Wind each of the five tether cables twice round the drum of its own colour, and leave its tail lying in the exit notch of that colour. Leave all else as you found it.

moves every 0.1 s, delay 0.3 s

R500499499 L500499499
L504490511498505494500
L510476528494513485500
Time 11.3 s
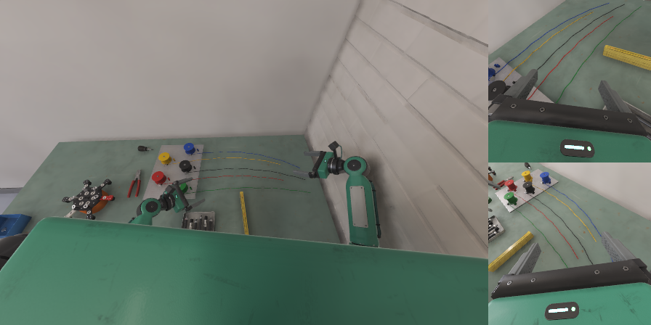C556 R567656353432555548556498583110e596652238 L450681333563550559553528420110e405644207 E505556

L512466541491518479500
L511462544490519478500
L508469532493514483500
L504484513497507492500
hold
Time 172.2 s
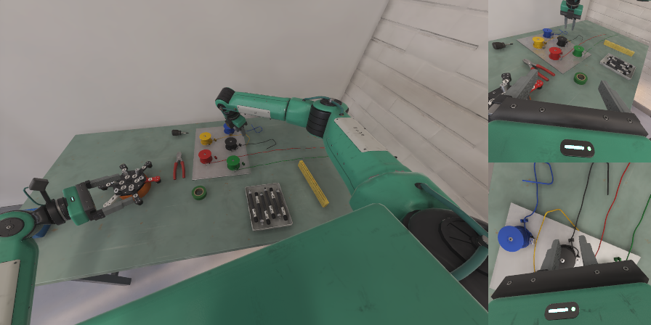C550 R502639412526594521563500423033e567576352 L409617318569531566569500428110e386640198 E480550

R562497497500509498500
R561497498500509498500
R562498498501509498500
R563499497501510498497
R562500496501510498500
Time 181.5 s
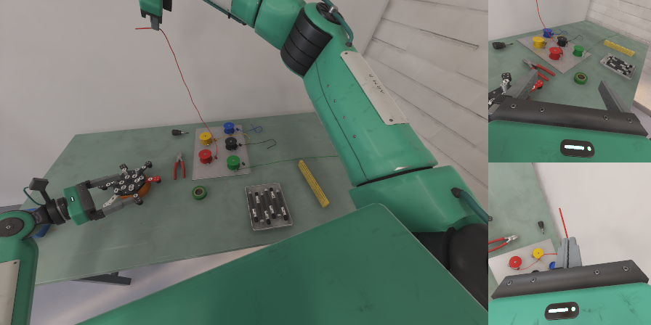C550 R432537407457573553487436576001e538529346 L409616318569531566569499428110e386640199 E480550

R494535444518461478500
R505530442519461478500
R515524442518460478500
R527519444518461477500
R537515448518462478500
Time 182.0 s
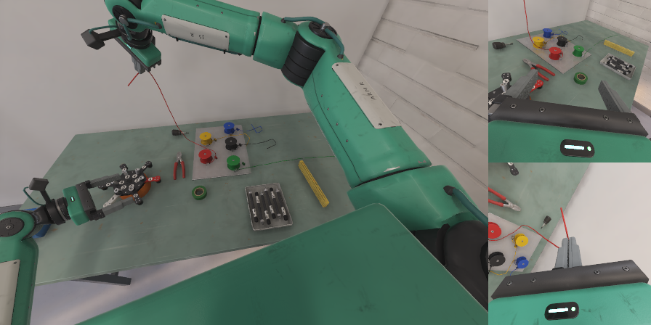C550 R423556383452575546427437527000e540533348 L409616318569531566569499428110e386640199 E480550

R547514455517463478500
R556513463517464478500e541489499
R563511473516466478500e547488497
R567509481515467478500
R569506491513470478500
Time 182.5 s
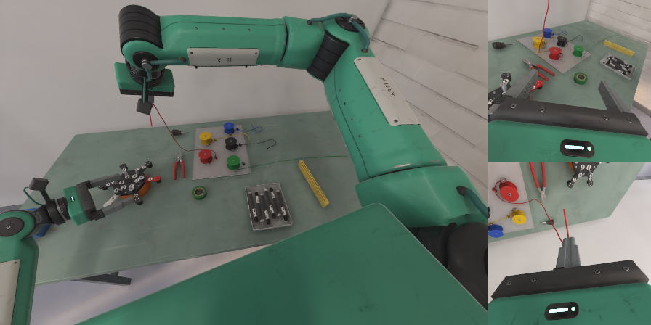C550 R438567355453579539417475450000e555530350 L409616319569531566569499428110e386640199 E480550

R571504500510473478500
R571502508506480480500
R570503515503488484500e555504485
R567504522501497489500e553506482
R565505527500505493500
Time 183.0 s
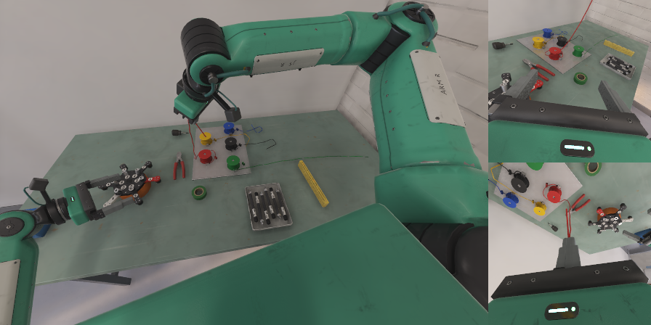C550 R472573347464586536460521411000e582527346 L409617319569531566569499428110e386640199 E480550

R562506533500511496500
R559508538502514499500
R555511542504515500500
R551513545506514501500e531517481
R547516547507513501500
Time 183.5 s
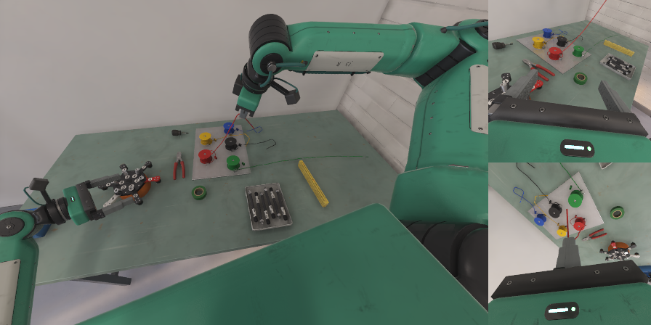C550 R506576359479591537468529410000e610532337 L409616319569531566569500428110e385640199 E480550

R545520547508511501500
R544528544508509500500
R543536537506508499500
R541543530503507498500
R539548523502506498500e511514490
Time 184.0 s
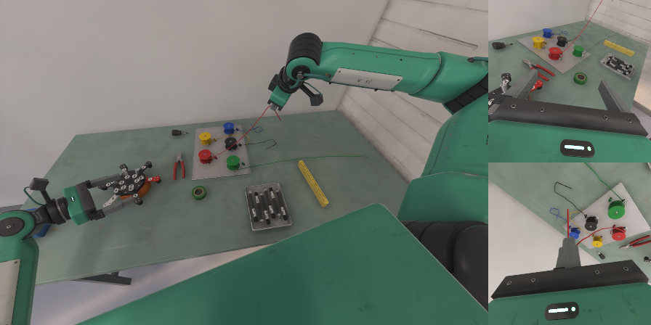C550 R533585383488586550448537423000e628543327 L409616319569531566569500428110e385640199 E480550

R536552518500506499500
R532556514498506499500
R528559511496506500500
R525561509495507501500
R521561508495507501500
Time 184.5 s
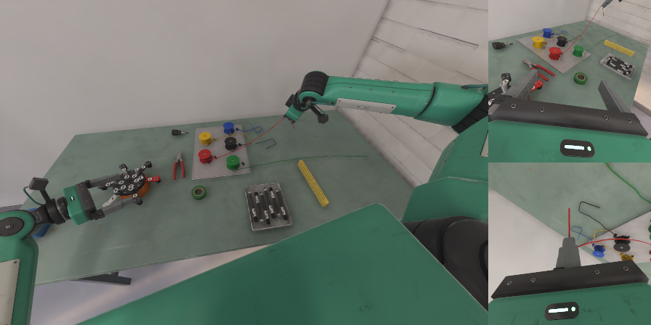C550 R555609398496584555440542432000e636552320 L409616319569531566569500428110e385640199 E480550

R516561508496505501500e489512512
R510556508497504501500
R506547507498503501500
R503532504
R502513501
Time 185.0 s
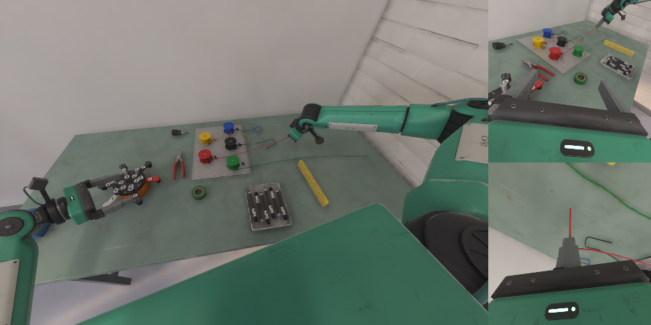C550 R567642404501588547432536435000e634560323 L409616319569531566569500428110e385640199 E480550

hold
hold
hold
hold
hold
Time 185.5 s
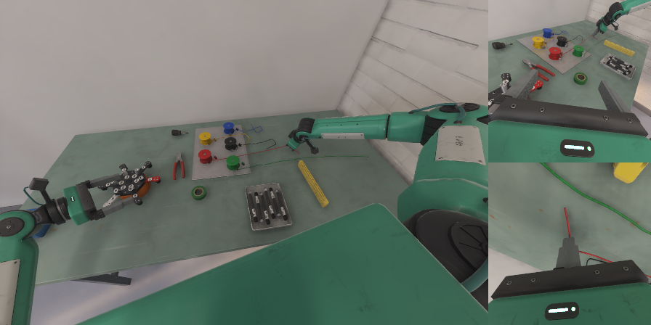C550 R569657406502589546430534437000e630565326 L409616319569531566569500428110e385640199 E480550

R500499499
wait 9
R500499499500500500520
hold
hold
hold
R499496499500503501500
R497486498501516506500
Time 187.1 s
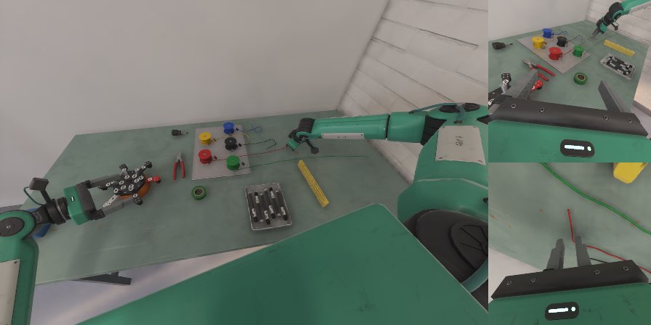C550 R569657406502589546431534437020e630565326 L409616319569531566569500428110e385640199 E480550

R494475497501531512500
R491475496502542516500
R489480496503548518500
R488485497505550518500e489502510
R488487498506551518500e488501511
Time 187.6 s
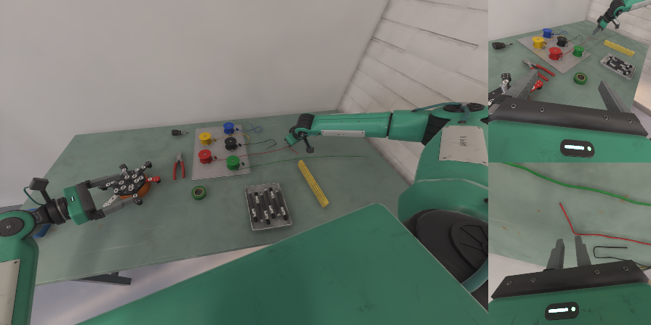C550 R568650405505589545411524462020e630564326 L409616319569531566569500428110e385640199 E480550

R486488498507550518500
R486489498507550518500
R485490499508550518500
R486491500509550518500
R486493500511550517500
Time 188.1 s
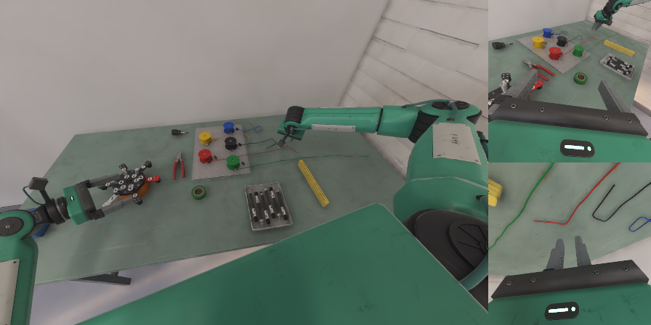C550 R561643404517588544415491551020e626565330 L409616319569531566569500428110e385639199 E480550

R487493500512551517500
R488494500512550516500e480508512
R489495500513550516500e480508511
R489496500514550515500e482510509
R490498500515550514500e481512509
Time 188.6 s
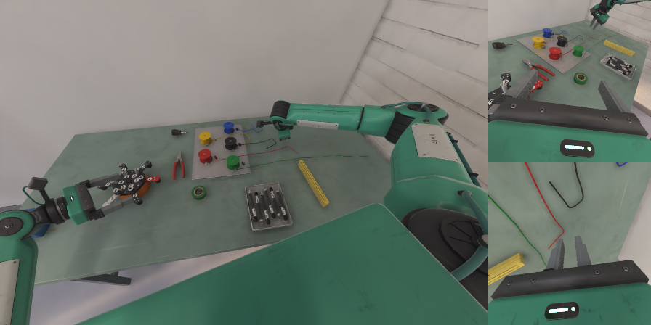C550 R553639405528588539497460592020e617570336 L409616319569531566569500428110e385639199 E480550

R492498499516550513500
R493498499516550513500
R494500498517549513500
R495501497518549511500
R496502496518550510500
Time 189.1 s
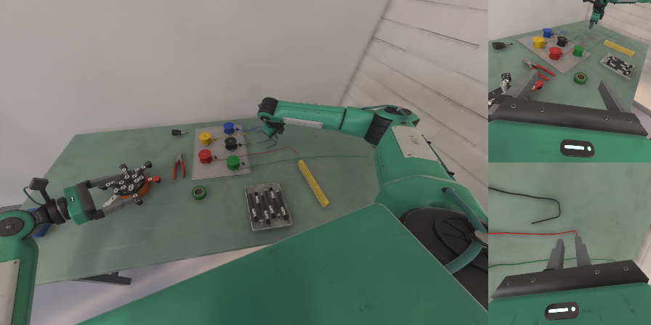C550 R548638405538587531577451541020e608576341 L409616319569531566569500428110e385640199 E480550

R496503496519550510500
R498503496520549509500
R498504495520549508500e487508503
R500505495520550507500e488496506
R500505495519546505500e490495505
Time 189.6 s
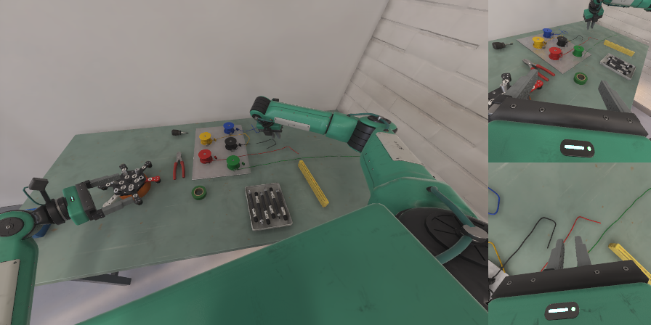C550 R546640404545586522580471447020e600584343 L409616319569531566569500428110e385639199 E480550

R501503496512529503500e493499503
R500501498505511501500
hold
hold
hold
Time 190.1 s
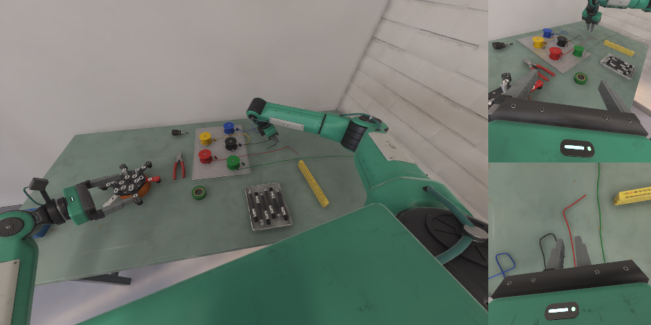C550 R546642402550586512524500403020e596585344 L409616319569531566569500428110e385640199 E480550

hold
R501499499
hold
hold
R501499499
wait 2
R518506505498496506500
R533514511496492512500
R536521512493488518500
R527526509492486521500
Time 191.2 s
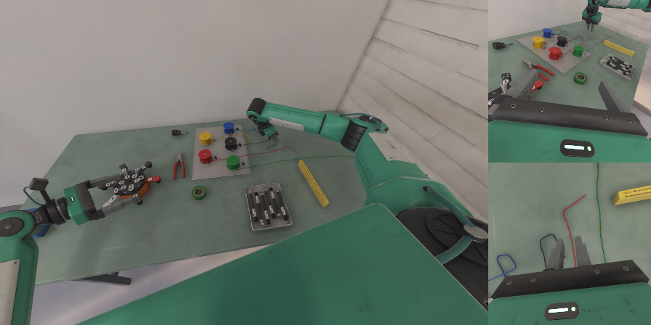C550 R548643403547587513527500404020e599585343 L409617319569531566569499428110e386640199 E480550

R518529506494489516500
R510531504497494509500
R504527502
R502520499
R501509498
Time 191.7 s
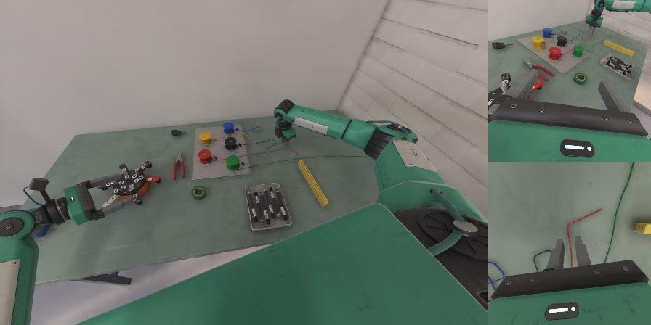C550 R560656407520598509544499410020e611587336 L409616319569531566569500428110e385640199 E480550

R501504498501500500480
R501504498500500500500
hold
hold
hold
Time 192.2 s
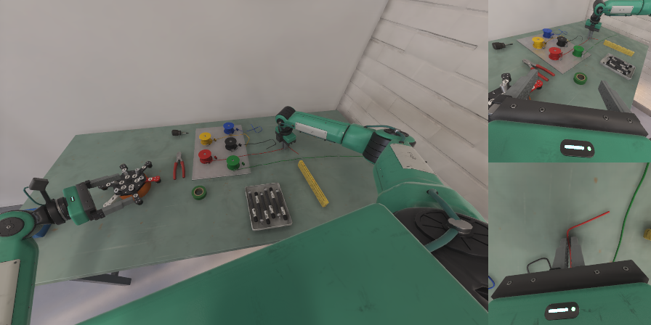C550 R561662408518598510545501411002e612590335 L409616319569531566569500428110e385640199 E480550

hold
R497485501
R493465501501499499500
R485447500503497498500
R477440499505496497500
R470439500507495497500
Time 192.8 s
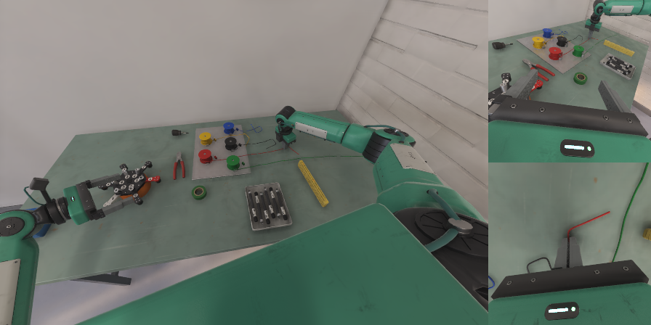C550 R560658408518598510545500411002e612588335 L409616319569531566569499428110e385640199 E480550

R467441501509493497500e486481513
R469441502511492498500e489479511
R471440501512491500500e492478509
R473438499513491503500e497481505
R474437498514490505500
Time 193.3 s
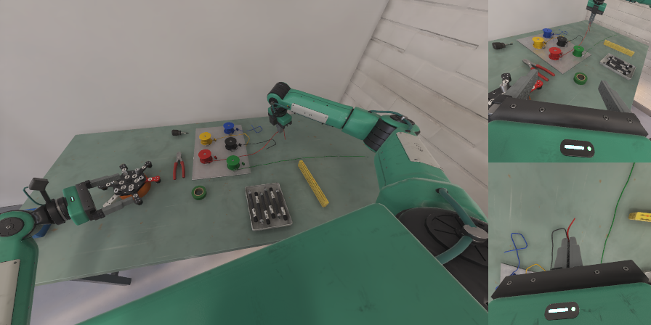C550 R548631408521595521552507415002e609580339 L409616319569531566569500428110e385640199 E480550

R474437498514489508500
R473438498512489511500
R468441503510487511500
R465448508508486509500
R476468506505491506500
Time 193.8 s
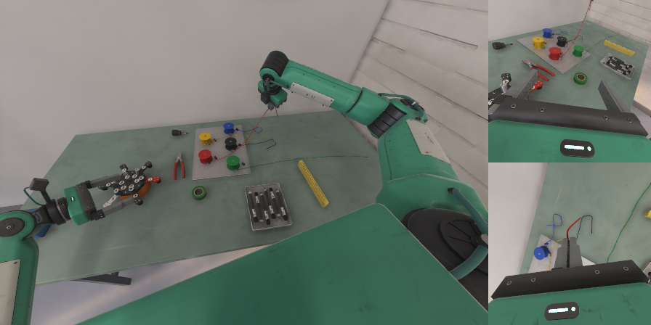C550 R533598409509588547565530430002e608570342 L409617319569531566569500428110e385640199 E480550

R492488502
R501499499501499501500
hold
hold
hold
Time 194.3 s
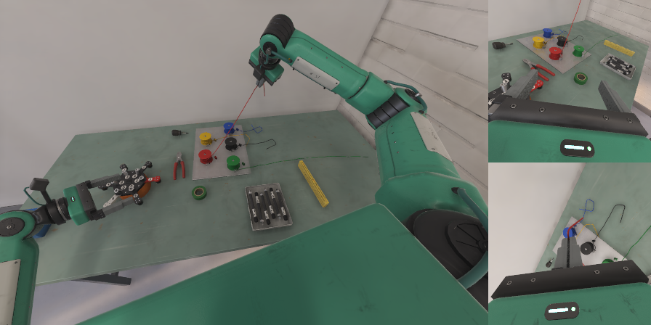C550 R520577411489581557570547447002e605565344 L409617319569531566569499428110e386640199 E480550

hold
R500499499
hold
R490496506502492496500
R467489520507475490500e477489511
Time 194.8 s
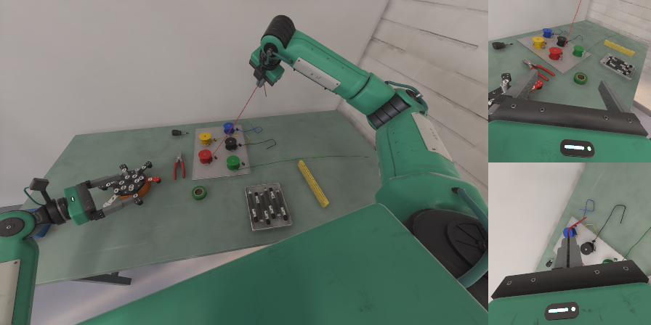C550 R520577411488581557571547447002e606565343 L409617319569531566569500428110e386640199 E480550

R449485531510463484500e463485516
R442485534512462481500
R440489532514463480500
R438493527515462478500
R436497520515462477500
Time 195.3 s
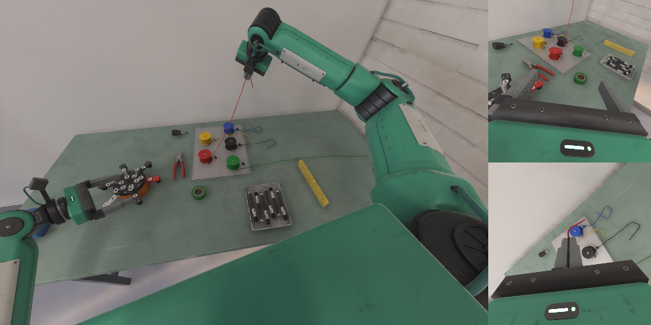C550 R505572421480579559592536483002e596560348 L409616319569531566569500428110e385639199 E480550

R433500511516462477500
R432502502516461477500
R433504492516461477500
R436508482516462477500
R441514473516462477500
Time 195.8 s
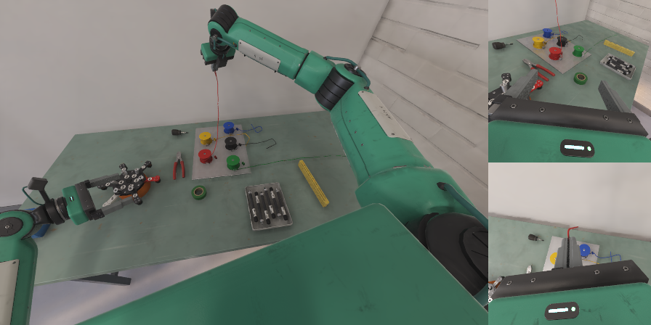C550 R471571433470574561585492553002e568554354 L409616318569531566569500428110e385639199 E480550

R448522466516462477500
R456531461517462477500
R464538458517463478500
R471542456516464479500
R478544454516465479500
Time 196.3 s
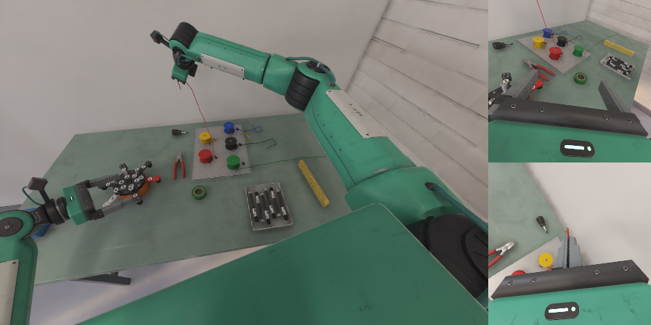C550 R438579421460572557519446582002e547552353 L409616318569531566569500428110e386639199 E480550

R484545453516466479500
R488542450516466480500
R493538445516465480500
R500533441516464480500e500496500
R507526438516464480500e500488500
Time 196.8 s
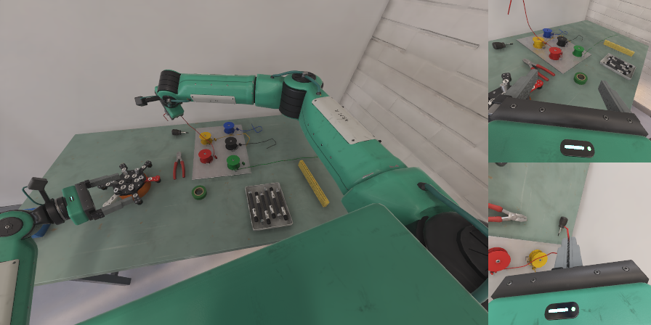C550 R424603397454573550446432549001e542558352 L409616318569531566569499428110e386639199 E480550

R515520437516464480500
R525517438515465480500
R536514444515466480500
R546513452515467481500
R555511461515468481500
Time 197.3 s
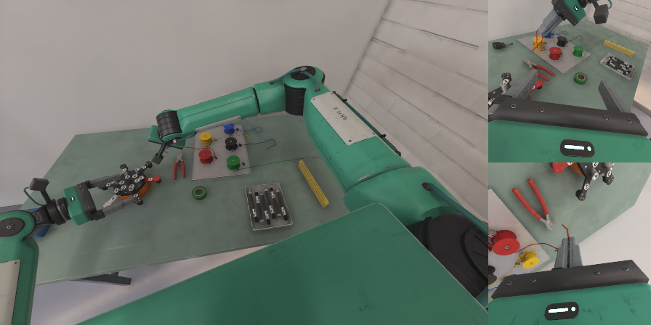C550 R427619364451577541413455480001e543555352 L409617319569531566569499428110e386640199 E480550

R562509472515469480500e527468498
R566506484514470480500e531463495
R569503497512472479500
R570500510510474478500
R567497522510476479500e549476491
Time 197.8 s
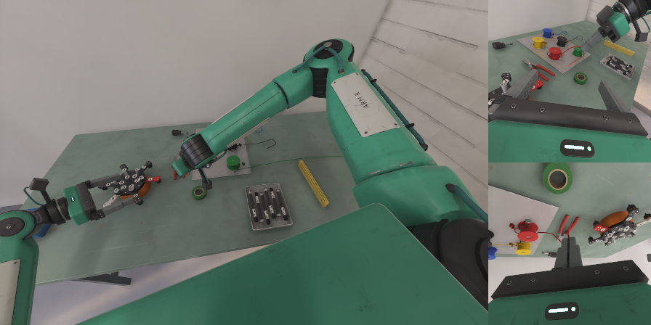C550 R453626343457583536435498424001e554542352 L409617319569531566569500428110e386640199 E480550

R562496531510479482500e558499493
R558497540510484485500e555503491
R551497548509491490500
R540494556509500496500
R529494561507508500500
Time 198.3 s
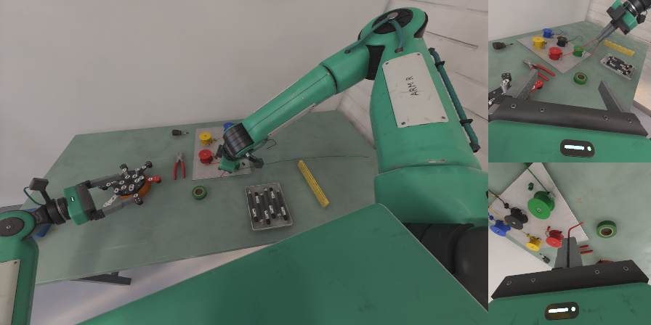C550 R488626352472589536480531407001e579529348 L409617319569531566569499428110e386639199 E480550

R520494564504513503500
R517505558500515504500e509517502
R522527544497514503500e507531506
R526547527496511501500e505535507
R525556514496507499500
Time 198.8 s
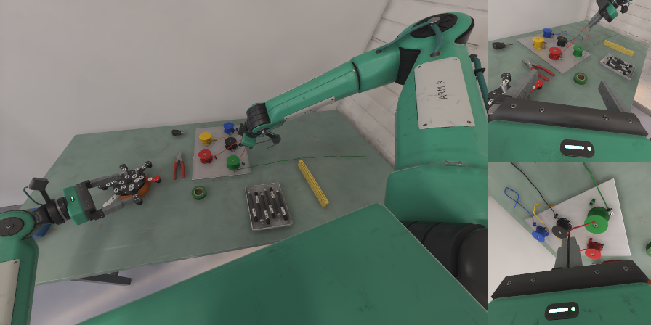C550 R505624383478585547474542413001e596530343 L409616319569531566569500428110e385640199 E480550

R519556506496505499500
R511549504
R506535503
R503516500
hold
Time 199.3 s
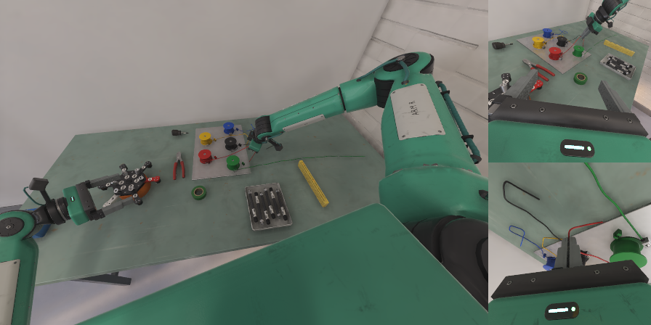C550 R516650395485589543460535415001e597546346 L409616319569531566569500428110e385640199 E480550

hold
hold
R500499500500500499515
hold
hold
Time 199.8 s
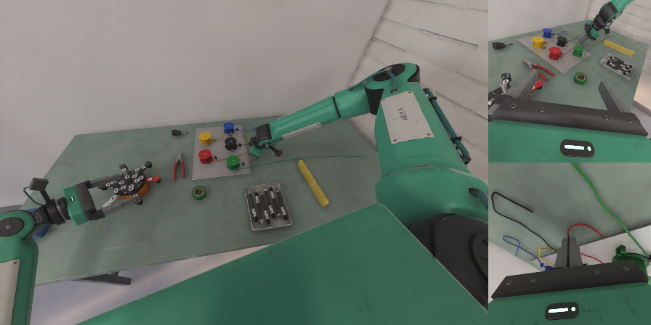C550 R517657395485589543460535415001e596552348 L409616319569531566569500428110e385640199 E480550

hold
R498491498499506502500
R493473496498516506500e508500497
R488462495497529511500e506504498
R485467494496541515500e498504501
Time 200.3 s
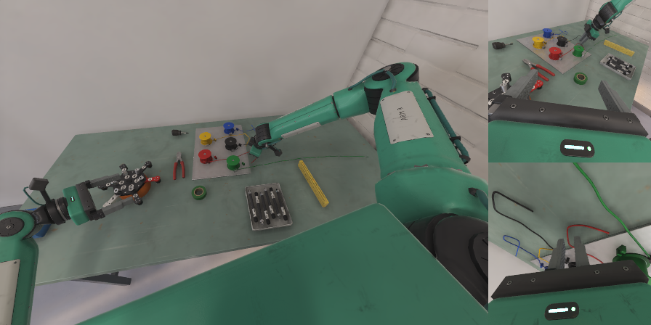C550 R517656395486589543460535415016e596552348 L409616319569531566569500428110e385640199 E480550

R480475493496549518503e485507506
R476481493497551519500e479508508
R473482494498552519500
R472485494498552519500
R470485495500552520500
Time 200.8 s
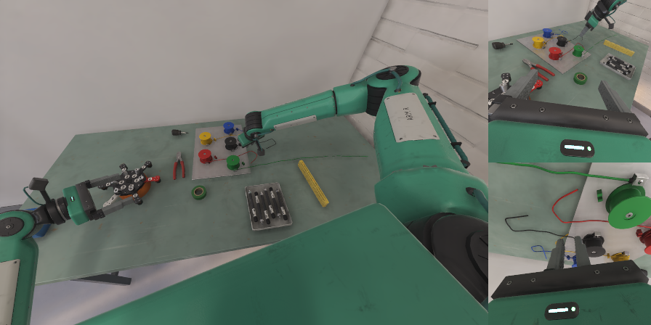C550 R509641393494589545409513461019e596554348 L409617319569531566569500428110e385640199 E480550

R469488496501552520500
R468490496502552519500e462511507
R467491496503552519500e458509506
R467492496504552519503e459513504 Le499501502
R468493497505552519500e459515502
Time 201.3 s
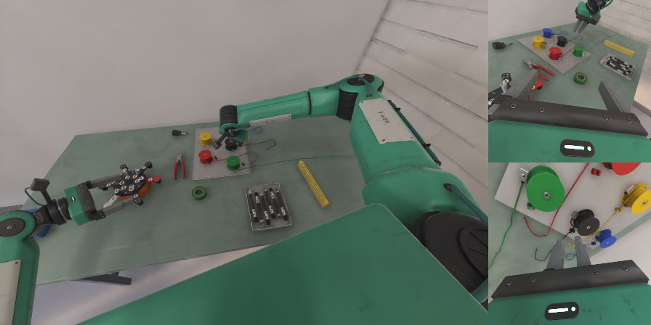C550 R491634391506590544424476561019e576560353 L409617319569531566569500428110e386640199 E480550

R470495498506552519500 Le501498501
R471498498506552518500
R473498498507552518500
R475502497508552517500
R477501498510552517503
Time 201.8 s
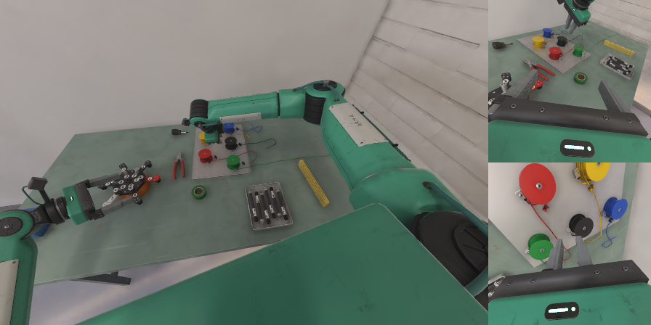C550 R476630390516590541507458590022e560565354 L409616319569531566569500428110e385640199 E480550

R479502498511552516500
R483504497511552516500
R486505497511552515500
R488506496512552515500
R491507496513552514500
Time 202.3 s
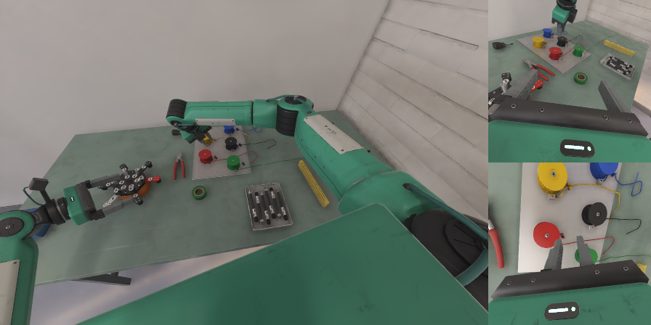C550 R462632389525590535587463533025e541573351 L409616319569531566569499428110e386639199 E480550

R495509495514552513503
R498510496514552512500
R500509496511543510500e487516491
R501504498506522505500
R501500498502506501500
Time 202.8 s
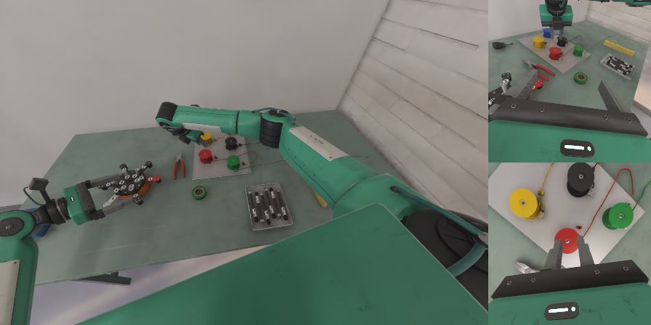C550 R457637387533591526572493431028e528583345 L409616319569531566569500428110e386639199 E480550

hold
hold
hold
hold
hold
hold
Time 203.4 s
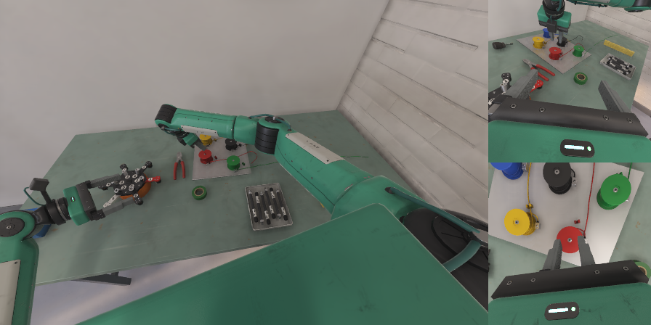C550 R457639386535591524558500418028e526585344 L409617319569531566569499428110e386640199 E480550

R502499500
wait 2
R502499499
hold
R504500499500500501489
R519505498499503503500
R537513496497507506500
R543522495494514512500
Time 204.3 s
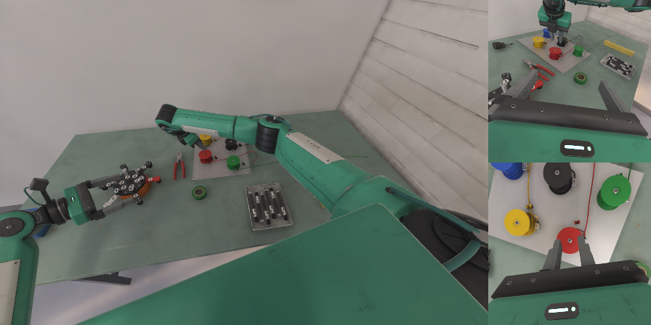C550 R457639386535591524558500418028e527585344 L409617319569531566569500428110e386640199 E480550

R538528494491518516500
R526533495493514512500
R515535497496508506500
R506530498
R504521499500501501500
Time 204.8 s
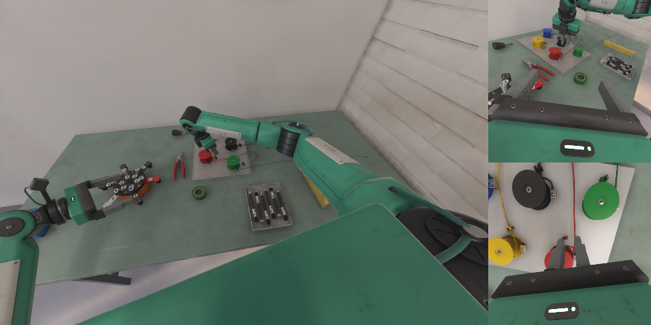C550 R472647384523597512542501409017e548595346 L409617319569531566569500428110e386640199 E480550

R502510499
R502503499500500500482
hold
hold
hold
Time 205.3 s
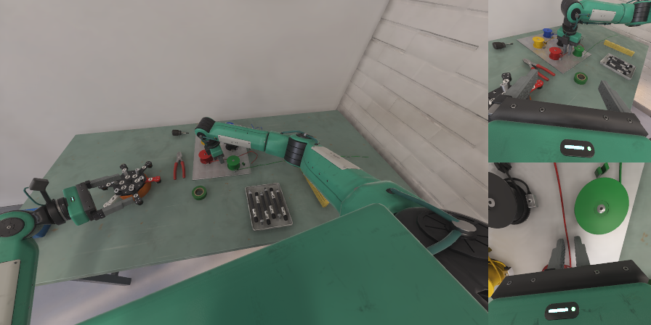C550 R477661384518598507535500406017e553602344 L409617319569531566569499428110e386640199 E480550

hold
hold
R501492500
R501485501500498501500
R498485507500491501500
R495490513500483500500
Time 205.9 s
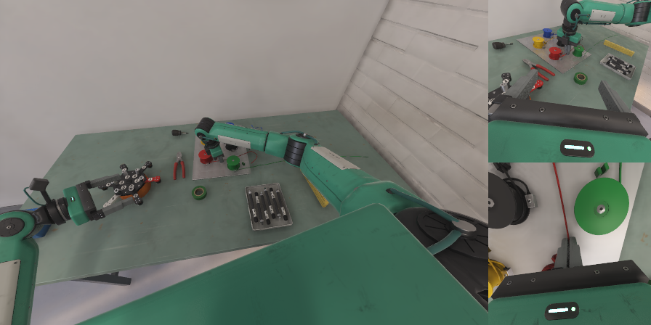C550 R477661384518598507535500406002e553602344 L409617319569531566569499428110e386640199 E480550

R493495517501479498500
R494500517503480496500
R497504512505488495500
R500508504505496494500
R502509501506499493500
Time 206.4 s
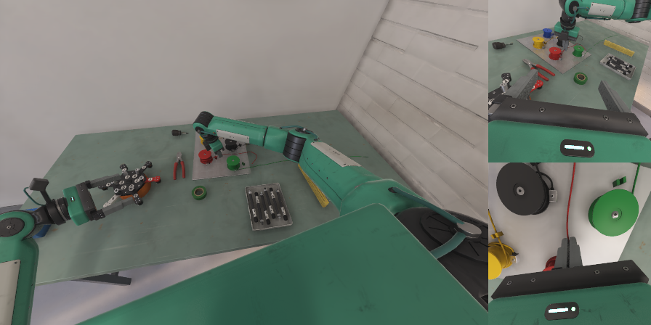C550 R475656389517598510554500416002e551597346 L409617319569531566569500428110e386640199 E480550

R501507499506500494500
R500504500504500496500
R499501502501500499527
R499499502500500500500
hold
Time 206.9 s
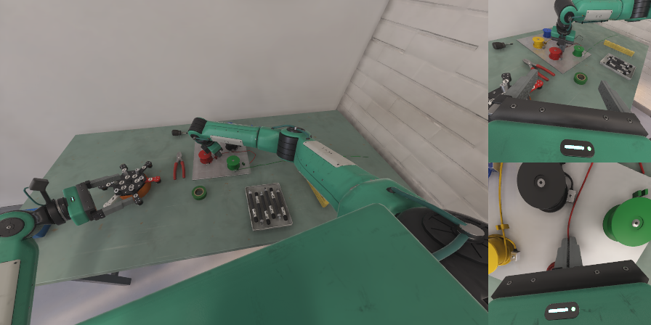C550 R474660392526594522563500422002e545596345 L409617318569531566569500428110e386640199 E480550

hold
R501498498500500501500
R501491496496500505500
R501485494493500508500
R502487495495500506500
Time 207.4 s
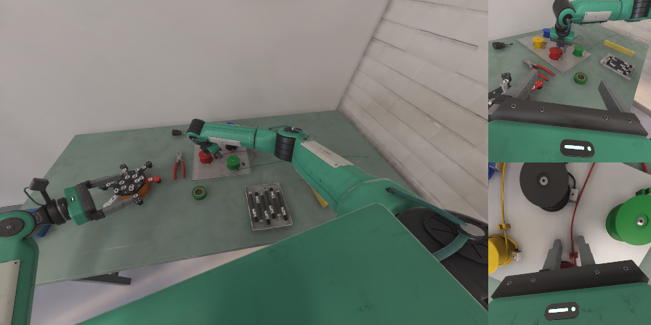C550 R473661393528593523563500422029e543596345 L409617319569531566569500428110e386640199 E480550

hold
hold
hold
R501499500
R501499500500500500471
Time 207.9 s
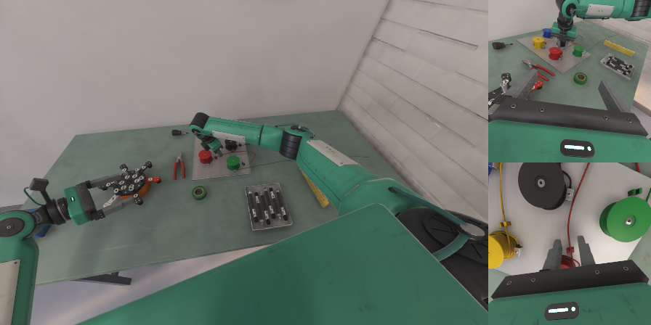C550 R473656391520597516563500423029e548596346 L409617319569531566569500428110e386640199 E480550

hold
hold
hold
R501500499
R501504499499500502500
